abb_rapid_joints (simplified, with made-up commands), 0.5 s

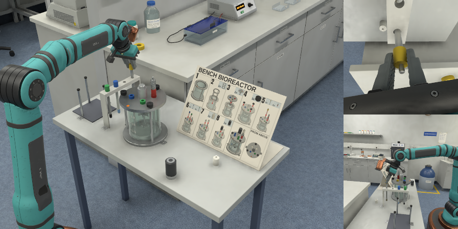R joints -35 4 94 0 57 0, 658 422 237, 35 24 -91, -58 82 -1, 20. Camera -20 -1125 1072, 41 73 -55, 86 -51 -3
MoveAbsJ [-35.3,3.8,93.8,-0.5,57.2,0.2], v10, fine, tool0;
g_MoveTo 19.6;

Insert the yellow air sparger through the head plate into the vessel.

MoveAbsJ [-35.2,4.6,78.5,-0.4,71.7,0.2], v300, fine, tool0;
g_MoveTo 0.3;
